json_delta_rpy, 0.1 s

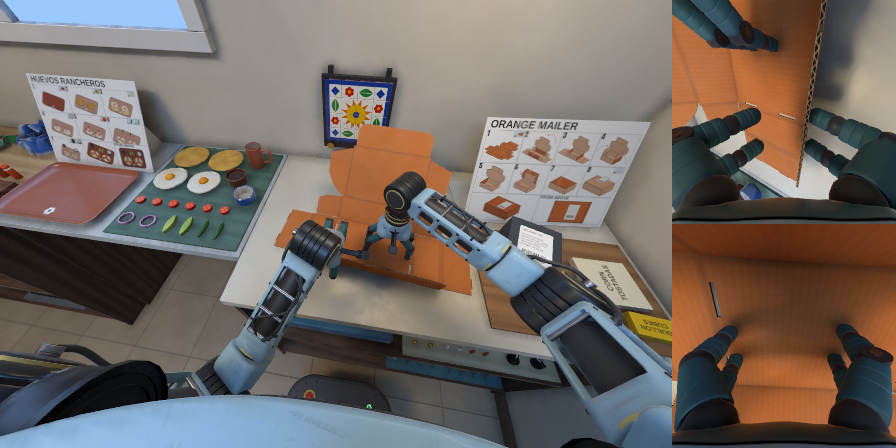R 496 -86 15, 1 -1 -100, 7 100 -1, 102, tips 18 -56 131, 19 62 131, -19 60 131, -19 -57 132. L 442 61 60, 51 -6 -86, -85 10 -52, 41, tips 19 29 113, 19 -28 113, -19 -29 113, -19 29 113. Base. Head 8 52. Camera 122 11 579, 61 9 -79, 14 -99 0

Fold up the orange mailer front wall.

{"right": {"grip": 0.89}, "left": {"position": {"x": 10.1, "y": -0.9, "z": -0.6}, "rotation": {"roll": 0.1, "pitch": -1.7, "yaw": 0.4}, "grip": 0.35, "ring": {"ring_x": 0.0, "ring_y": -1.2, "ring_z": 0.3}}}
